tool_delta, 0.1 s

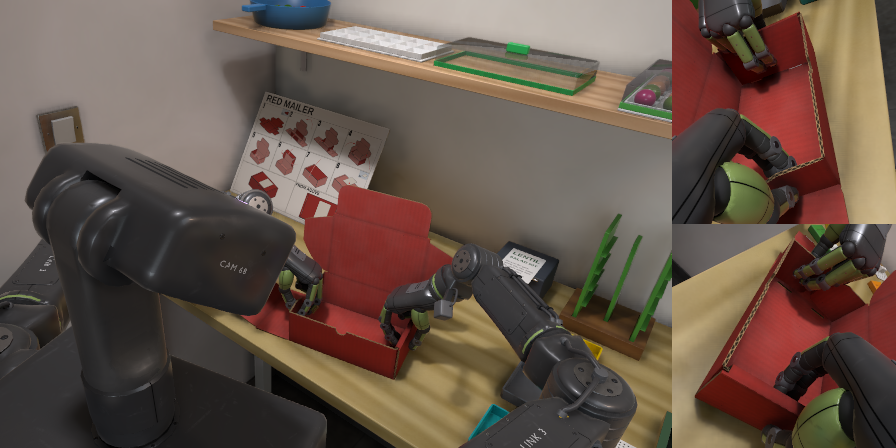R 161 680 759, 2 100 1, -88 1 48, 18, tips 14 25 124, 22 58 123, 6 59 123, -10 43 52, -22 42 51. L -36 676 822, -4 98 -17, -99 -1 13, 0, tips 12 -40 123, 23 -50 124, 7 -53 125, -11 -43 56, -22 -42 51. Base. Camera 715, 3 50 87, 100 -6 0

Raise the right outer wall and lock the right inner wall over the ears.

R501497495499502501495t501505499i500499500m500499500r499501502l500500499 L500500501499501500500t506462477i494520488m498518489r500500500l500500500 B500500500
